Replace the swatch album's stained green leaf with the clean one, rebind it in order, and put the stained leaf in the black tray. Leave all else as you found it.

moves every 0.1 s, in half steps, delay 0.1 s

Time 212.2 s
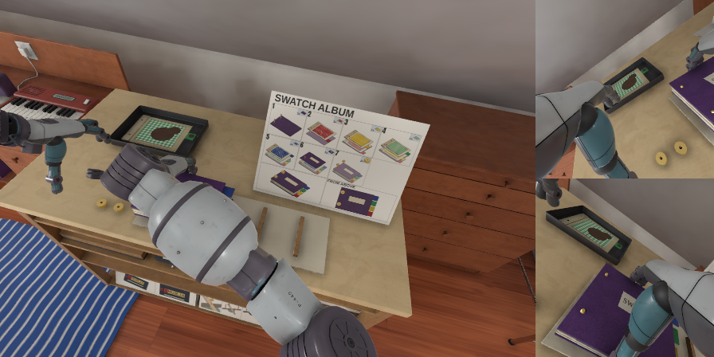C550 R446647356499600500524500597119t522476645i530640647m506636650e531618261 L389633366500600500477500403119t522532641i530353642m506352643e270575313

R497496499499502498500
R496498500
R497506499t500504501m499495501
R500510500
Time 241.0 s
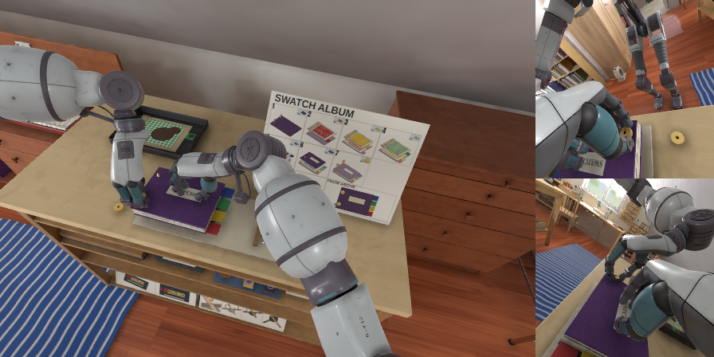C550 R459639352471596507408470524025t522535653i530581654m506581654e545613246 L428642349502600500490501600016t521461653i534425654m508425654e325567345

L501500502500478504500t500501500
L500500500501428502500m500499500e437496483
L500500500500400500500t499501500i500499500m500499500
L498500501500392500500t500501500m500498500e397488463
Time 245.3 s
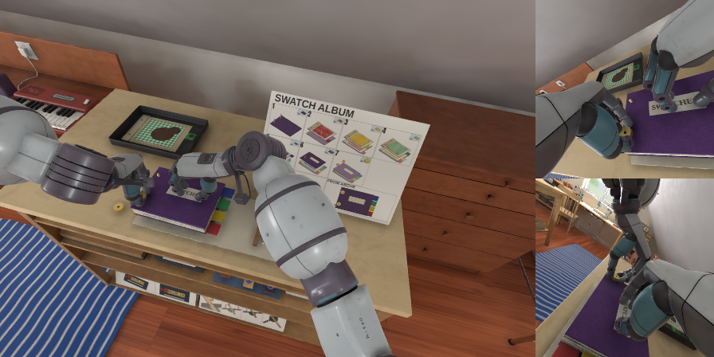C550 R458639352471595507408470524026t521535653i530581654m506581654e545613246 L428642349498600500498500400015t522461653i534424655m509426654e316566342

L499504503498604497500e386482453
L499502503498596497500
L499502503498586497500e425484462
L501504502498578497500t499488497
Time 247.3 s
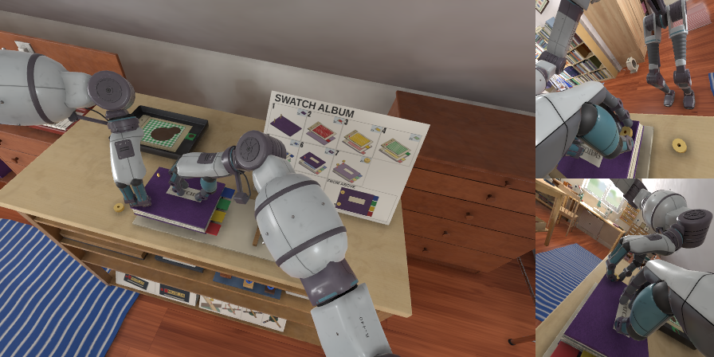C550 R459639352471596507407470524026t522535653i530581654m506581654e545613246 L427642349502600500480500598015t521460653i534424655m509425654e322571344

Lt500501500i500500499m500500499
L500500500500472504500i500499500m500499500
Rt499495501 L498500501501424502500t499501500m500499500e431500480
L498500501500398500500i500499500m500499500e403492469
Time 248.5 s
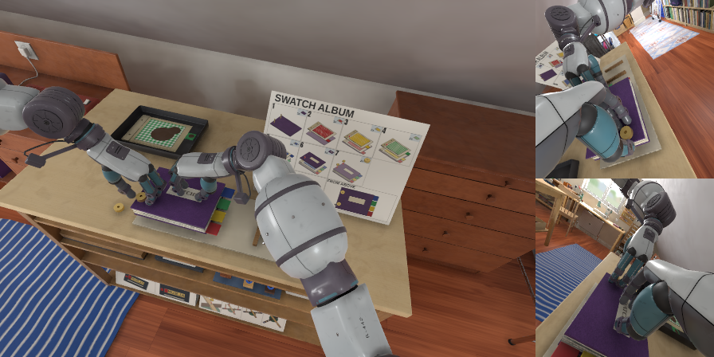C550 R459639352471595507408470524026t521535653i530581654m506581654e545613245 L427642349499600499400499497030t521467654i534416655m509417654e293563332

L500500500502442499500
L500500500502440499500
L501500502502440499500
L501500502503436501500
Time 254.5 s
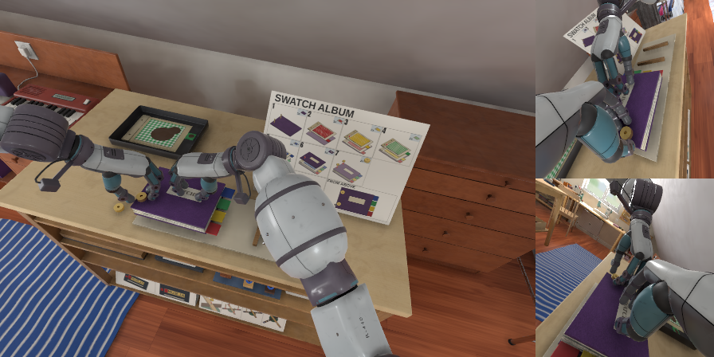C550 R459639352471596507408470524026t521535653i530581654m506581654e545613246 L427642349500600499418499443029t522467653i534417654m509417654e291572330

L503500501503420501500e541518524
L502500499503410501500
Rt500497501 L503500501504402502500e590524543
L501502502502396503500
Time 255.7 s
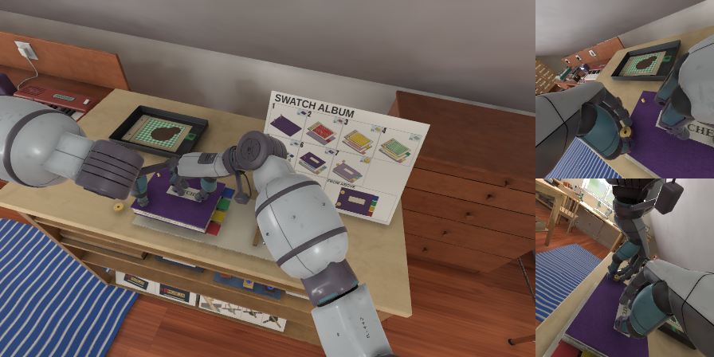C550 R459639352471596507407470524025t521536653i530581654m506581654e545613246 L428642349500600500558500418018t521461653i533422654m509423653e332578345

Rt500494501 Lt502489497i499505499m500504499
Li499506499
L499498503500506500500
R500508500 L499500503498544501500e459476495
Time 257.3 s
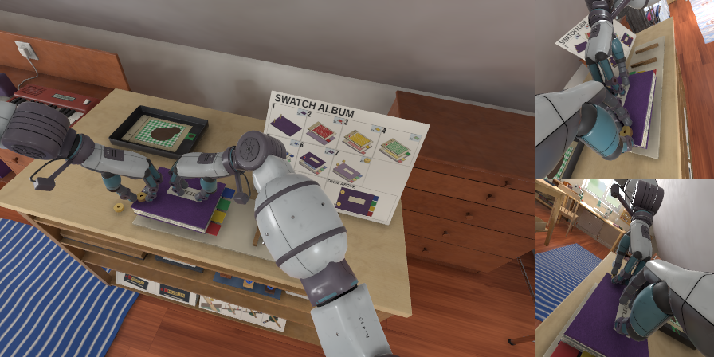C550 R459639352471596507407471524026t521535653i530581654m506581654e545613246 L427642349499600501403500474017t521460652i533422654m509424653e292560331

L501500502497556499500
L502500503498556501500e515524509
L504500502498556501500e515550509
L503500501497562499500e521570511
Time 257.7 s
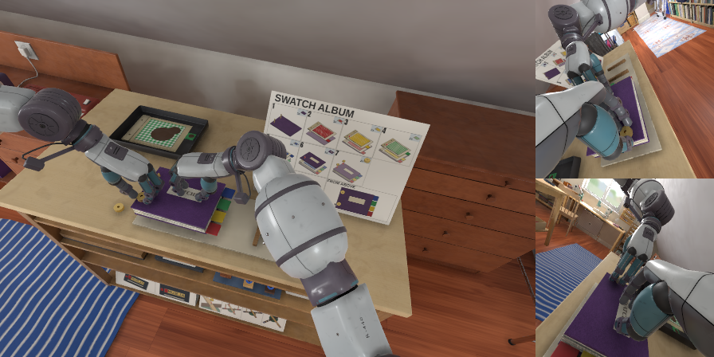C550 R459639352471596507407471524026t522534653i530581654m506581654e545613245 L427642350500600501401500516017t521460652i533422654m509424653e295565333

Rt500496501 L503500501497574499500e538584516
L503500501498584501500
L503500501499594503500
L503498501499604503500e598512540
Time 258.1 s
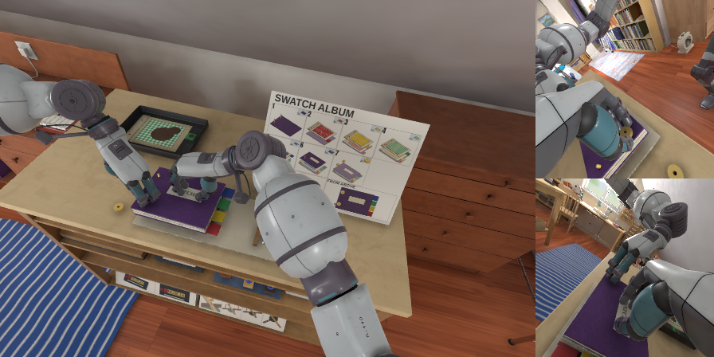C550 R459639352471596507407471524026t522535653i530581654m506581654e545613246 L427642350501600501429500570017t521460652i533422654m509424653e306578337

L501498502499608503500
L501498502500606504500t499491498e607500535
L500498500500572504500t500497499i500502499m500501499
L501498502501524506500t501500500i500499500m500499500
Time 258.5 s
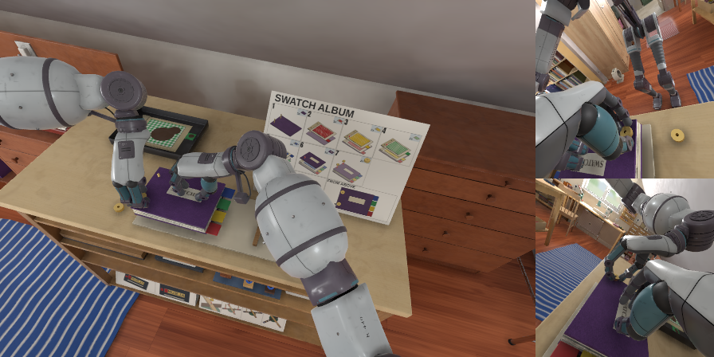C550 R459639352471596507407471524025t522535653i530581654m506581654e545613246 L428642349502600499492501600017t521460653i534422654m509424653e325579344

L498500501501466506500t500501500e478494495
Rt499495501 L497500499499420503500t500501500m500499500
L496502500500398500500t500501500i500499500m500499500e399498466
L496502500500392500500t501502500i500498500m500497500
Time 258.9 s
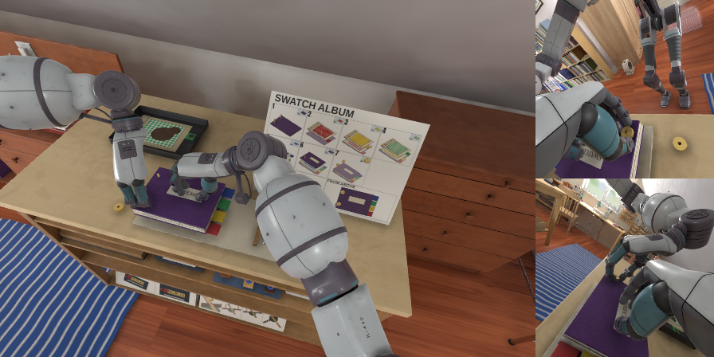C550 R459639352471596507407471524026t522535653i530581654m506581654e545613245 L428642350499600500447499585020t521462653i534421654m509423653e313578340

L498500501501398497500t501503500m500497500e405486460
Rt499496501 L498502501501410497500t500502500
L498502501501418497500t500502500i500499500m500498501
L498502501501426497500t500502500i500499500m500498501e448480473
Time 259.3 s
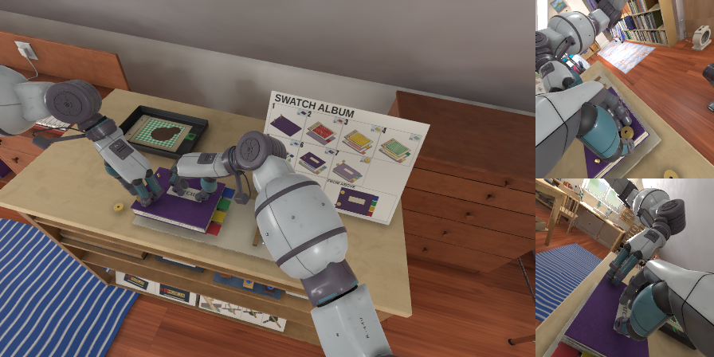C550 R459639352471596507407470524026t521535653i530581654m506581654e545613245 L428642350498600500405498530025t521465653i534419654m509420653e297574333

L498500501502432496500i500498500m500498501
L499502498501436497500
L500502500502436499500m500499500e477508486
L498502501502436499500
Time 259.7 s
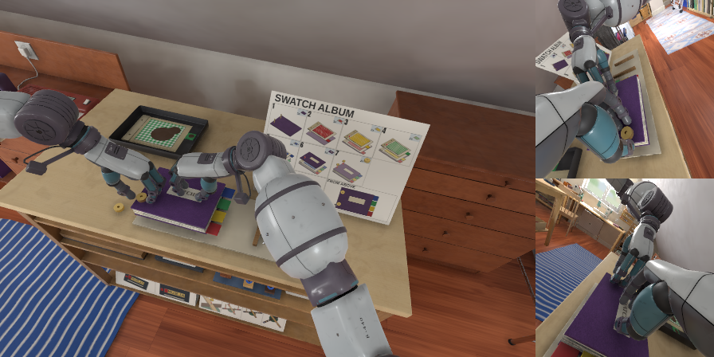C550 R459639352471596507407470524026t521535653i530581654m506581654e545613245 L427642349499600499402499481029t521466653i534417654m509418654e291572330

L500502500502436499500
L501502502502434499500
L501502502503428501500e521518511
L501500502503424501500
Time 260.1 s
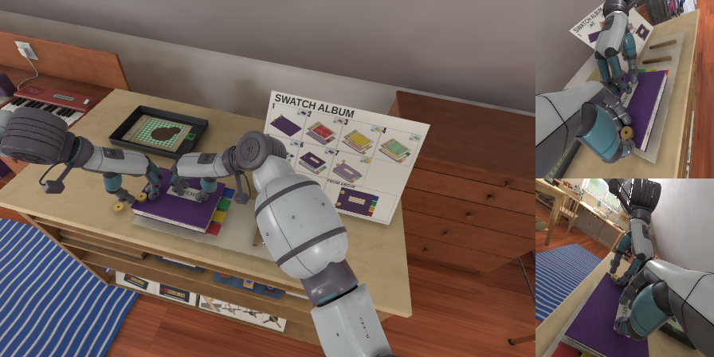C550 R459639352471596507407471524026t521535653i530581654m506581654e545613246 L427642349500600498423499436029t521466653i534417654m509417654e292576330

L502500503504414500500e553522528
L501502502503404501500
L501500502502398503500e603530544
L502500503502394503500
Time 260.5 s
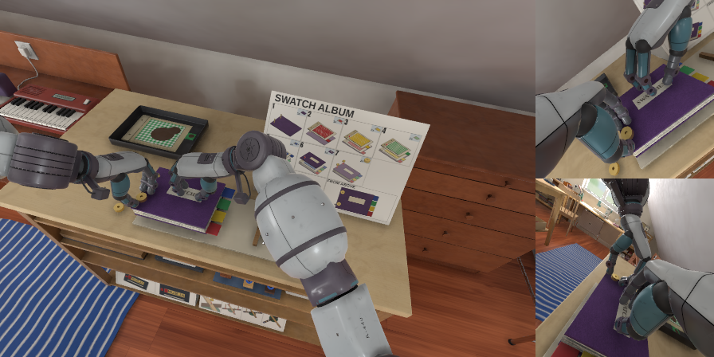C550 R459639352471596507407471524026t521535653i530581654m506581654e545613246 L427642349501600498482498402029t521466653i534417654m509417654e307582337

L504500502505402504500t500498500i500502500m500503500e615534537
L503502501503420505500t500494500i500506500m500506500
L501500502502432503500t500498500i500509500m500509500e581486525
L499500503502440503500t500502500i500504500m500504500e572432528
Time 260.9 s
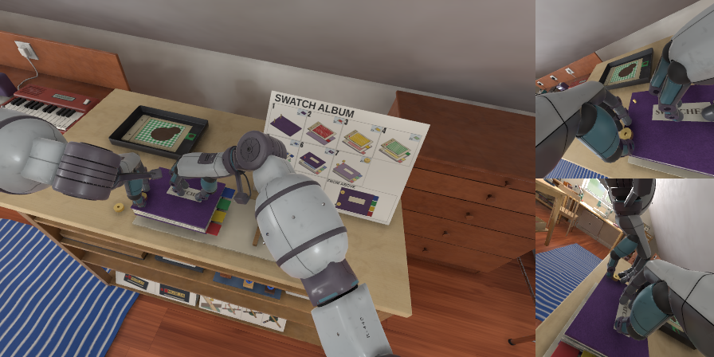C550 R459639352471596507407471524026t521535653i530581654m506581654e545613246 L428642349502600499544498410022t521464653i534422654m509423654e326586343

L500498504502464503500i500504500m500505500e548436520
L500498504500486504500t501498500i499500500m500501500
Lt501492499i500502499m500503499
Lt501487498i499504499m500504498
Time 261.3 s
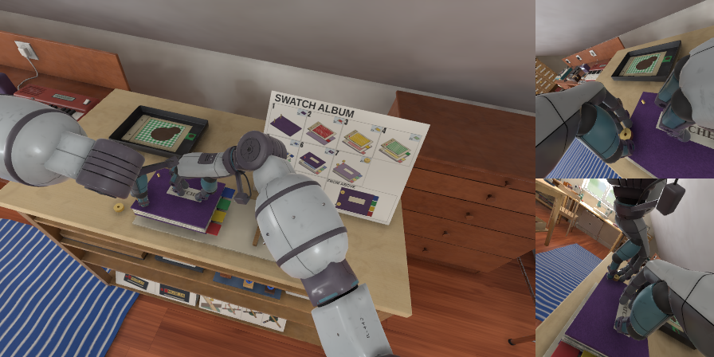C550 R459639352471596507407471524025t521535653i530581654m506581654e545613246 L427642350500600500558500419020t521465653i533425654m509426654e332578345

Lt501491498i500503499m500503498
Lt501491498
Rt500495501 L499502503500508500500t501488497i500504499m499504498
L499502503500546500500t501486496i499505499m499506498
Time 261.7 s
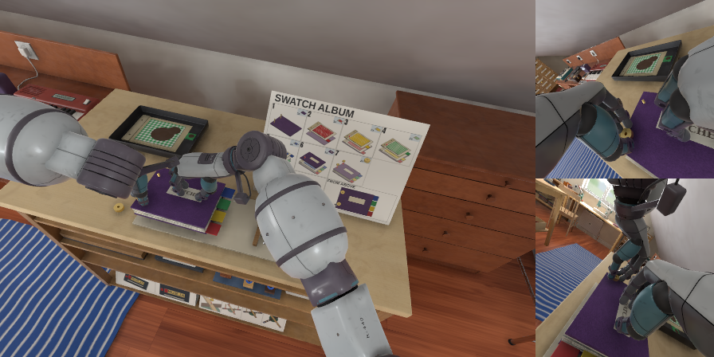C550 R459639352471596507407470524025t521535653i530581654m506581654e545613246 L428642349500600500556500417017t522463653i533426654m509426654e332578345

L499502503500586500500t501484496i499506499m499507498e415460485
Rt500494501 L498502501499604498500i499506498
L498502501499608498500e380470462
L497502502499606498500
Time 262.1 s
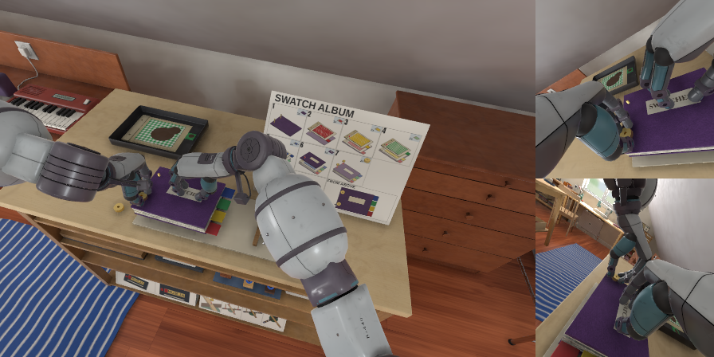C550 R459639352471596507407470524026t521535653i530581654m506581654e545613245 L428642349499600500488500401015t522462653i534427654m508427654e312570341

L498502501498602497500e390480453
L498502501498592497500
L497502502498582497500e437480466
L497502502498576497500
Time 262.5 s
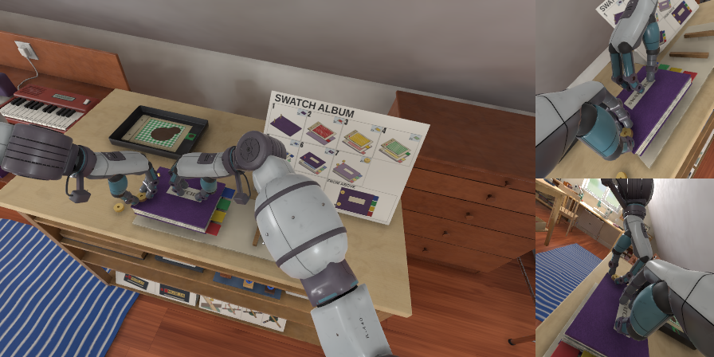C550 R459639352471596507407470524026t521535653i530581654m506581654e545613246 L428642349498600501427499432014t522461653i534426654m508427654e295566333

Rt501494501 L498502501498568497500e473474484
L498502501496562498500e489464493
L499502503496558498500
L499502503499556498500t499487496i498508497
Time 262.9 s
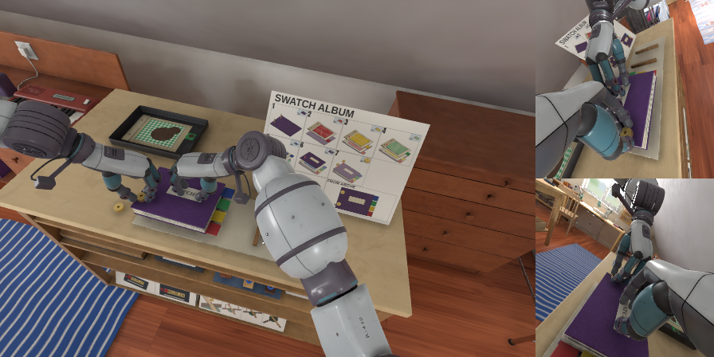C550 R459639352471596507407470524026t522535653i530581654m506581654e545613246 L428642349499600500404499474014t522461653i534426654m508427654e292560331

L499502503499556498500
L499502503497558499500
Rt500494502 L501502502498558501500e519536512
L501502502498562501500e525564513
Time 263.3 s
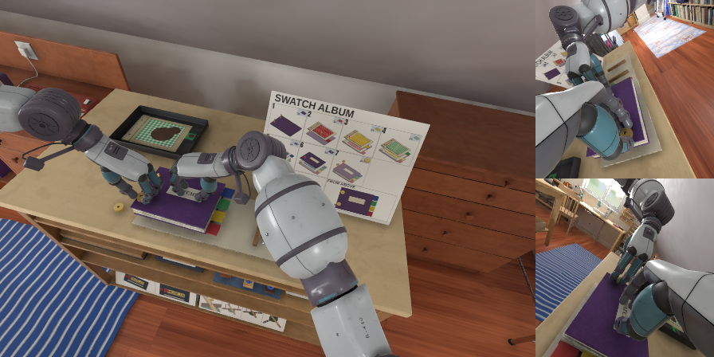C550 R459639352471596507407470524026t522535653i530581654m506581654e545613246 L428642349500600501401500516015t521461653i533426654m508427654e295563333

L501502502497574499500e537572517
L501502502497584499500
L501502502498594501500
L501500502499604503500e598514540
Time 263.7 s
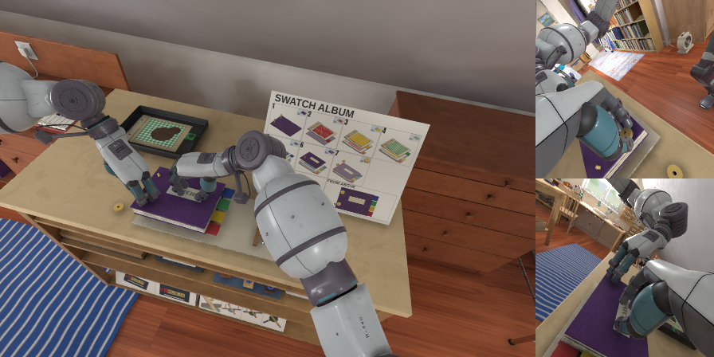C550 R458639352471596507407471524026t522535654i530581654m506581654e545613246 L427642349501600501429500570015t521461653i533426654m508427654e306575338

L502500503499608503500
L504500502499606503500t500489497i499506498m500506497e609496536
Rt500493500 L503500501499572503500t500495499i500503499m500503499
L503500501500524504500t499500500i500499500m500499500
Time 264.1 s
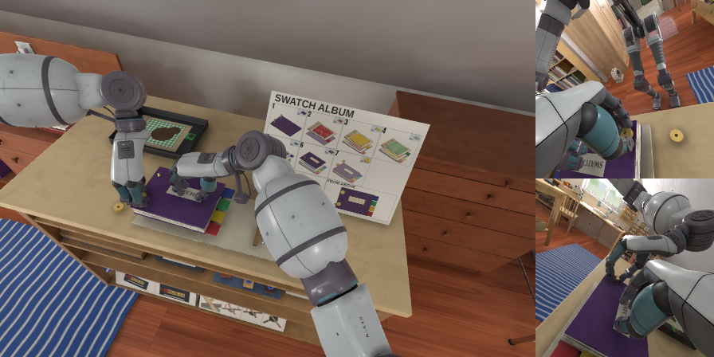C550 R459639352471596507407471524025t522536654i530581654m506581654e545613246 L427642349502600500491500600015t522462653i534426654m508427654e325575344

L501500502500468504500t499500500
Rt500492501 L500500500499420503500t499501500m500499500e428500479
L498502501500398500500i500499500m500499500
L498502501501392497500t501502500i500498500m500497500e396490461
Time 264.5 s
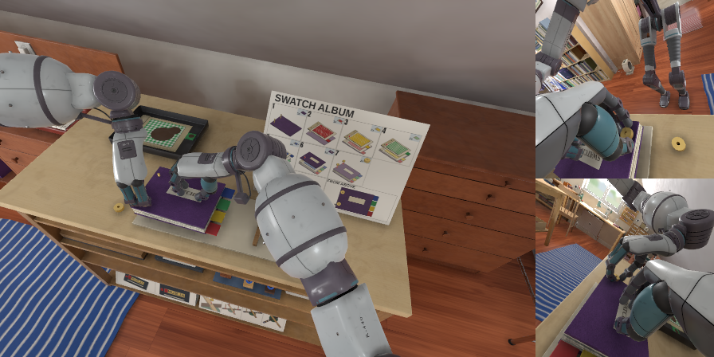C550 R458639352471596507407470524026t522535653i530581654m506581654e545613246 L427642349499600500447499585019t520464653i534424654m508425655e314575341

L500500500501400497500t501505500i500494500m500493500
L500500500501412497500t501506499i500494500m500491499
Rt499494502 L500500500501420494500t500503500m501494500e435480467
L500500500501428494500t500499500m501498500
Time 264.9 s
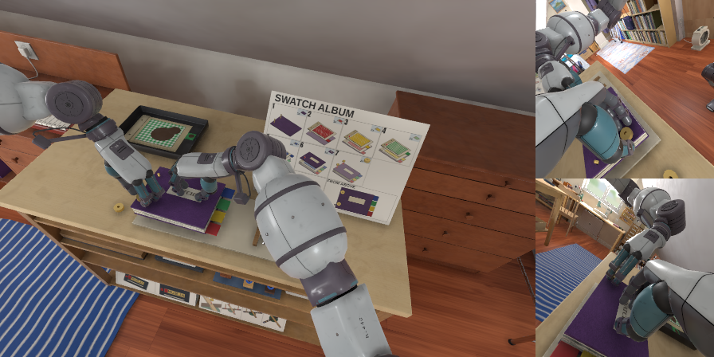C550 R458639352471595507408470524026t522535653i530581654m506581654e545613245 L428642350499600500405499531032t521469653i534418654m508416654e297571334

L497500499501436497500
L497502499502438499500t500499500m500501500
L500502500502438499500
L500502500502438499500
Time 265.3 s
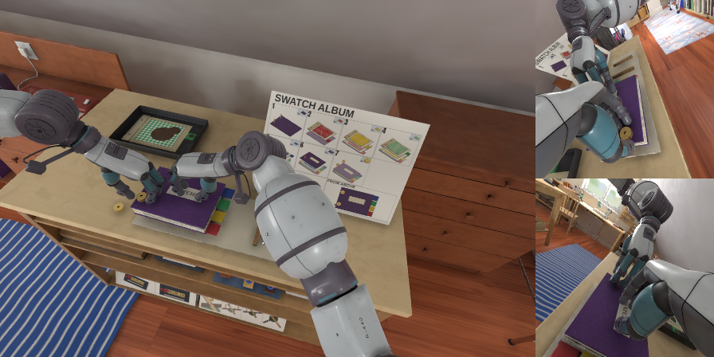C550 R459639352471595507408470524026t521535653i530581654m506581654e545613245 L427642349499600499401499484030t521467653i534418654m509417654e291568331

L500502500502438499500
L501502502502438499500
L501502502503432501500
L503500501503424501500
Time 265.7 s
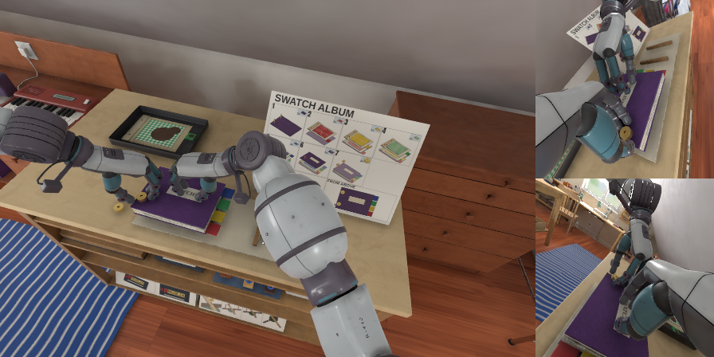C550 R458639352471596507407470524026t521535653i530581654m506581654e545613246 L427642349500600499420499439030t521467653i534417654m509417654e292572331

L503500501503418501500
L501500502503410501500e573524534
L501502502504400502500
L504500502504394502500e614528547
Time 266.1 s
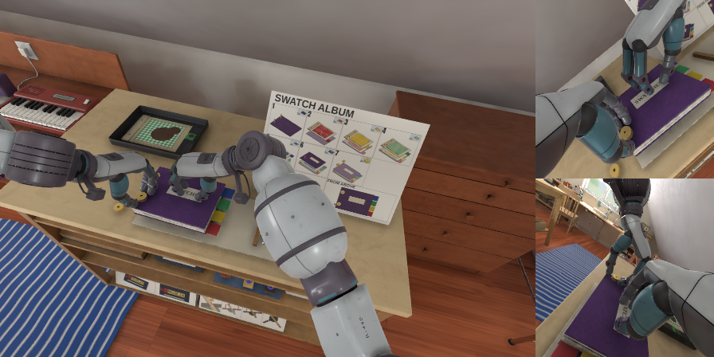C550 R458639352471596507407471524026t521535653i530581654m506581654e545613246 L427642349502600499486499401030t521467653i534417654m509417654e305578337

L503502501502396503500t500499500i500501500m500502500
L503500501503408505500t500495500i500504500m500505500e609530531
L503500501501420506500t500492500i500508500m500509500e594504526
L501500502500436504500t500490500i500509500m500505500e576464523
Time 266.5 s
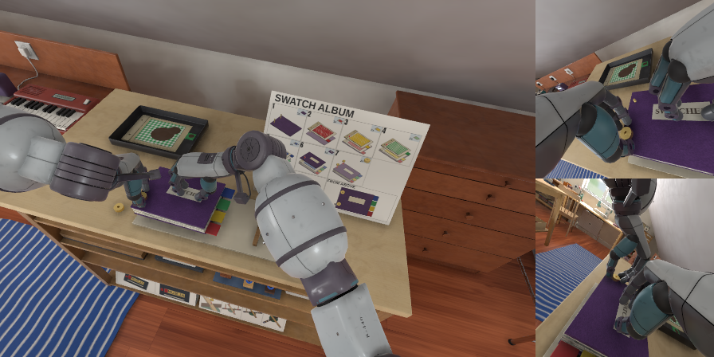C550 R459639352471596507407471524026t521535653i530581654m506581654e545613246 L427642349502600499545499411022t521463653i534421654m509422654e326583343

Rt500493500 L501500502500466504500t500500501i500504500m500505500
Lt501499500i499500500m500501500e518482506
Lt503492497i499502499m500504498
Lt503485495i499505498m500506497
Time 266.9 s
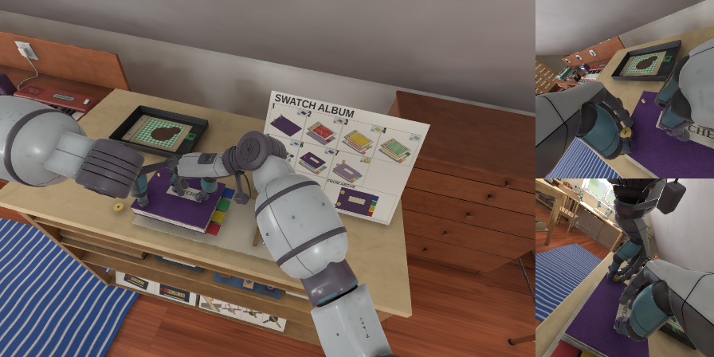C550 R458639352471596507407470524026t522535652i530581654m506581654e545613246 L427642349500600500558500418019t520463654i533424655m509425655e332578345

Lt503483495i499506498
Lt503483496i499507498m499507498
Rt500494502 L499500503500516500500t503484496
L499500503500558500500
